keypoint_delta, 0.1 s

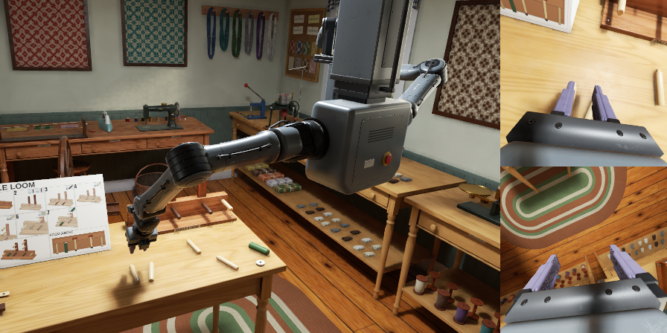R 515 406 1840, -13 99 7, -25 -10 96, 94. L -353 741 1201, -29 82 49, 87 0 50, 34. Base. Camera 836, 2 33 95, 100 -6 0

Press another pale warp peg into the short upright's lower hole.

R500500500 L512509459499501499499501499 B500500500
